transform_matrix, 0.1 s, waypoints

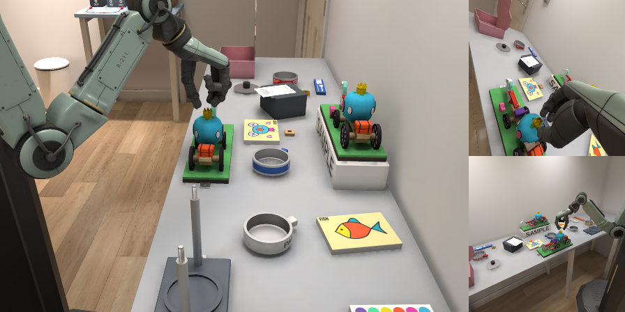R 152 463 178, 0 0 -100, 35 94 0, 20, tips 19 36 149, 31 75 150, 8 74 150, -13 49 78. Base. Camera 802 -231 558, -55 68 -49, 78 63 0
matrix: -0.937 0.348 0.005 0.152 0.348 0.937 0.002 0.463 -0.004 0.003 -1.000 0.178; gripper: 0.020; thumb: 0.019 0.036 0.149; index: 0.031 0.075 0.150; middle: 0.008 0.074 0.150; ring: -0.013 0.049 0.078
base: 0.000 0.000 0.000

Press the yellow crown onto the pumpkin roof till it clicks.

matrix: -0.937 0.348 0.004 0.172 0.348 0.937 -0.001 0.423 -0.004 0.000 -1.000 0.212; gripper: 0.048; thumb: 0.019 0.021 0.149; index: 0.031 0.091 0.150; middle: 0.008 0.091 0.150; ring: -0.013 0.049 0.079
base: 0.000 0.000 -0.001
